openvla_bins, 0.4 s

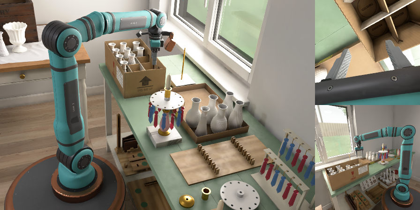R -21 -246 1729, -6 83 55, -9 -56 82, 69. Base. Camera 962, 6 -83 -55

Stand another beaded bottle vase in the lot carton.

182 171 69 126 150 143 160 128 128 128
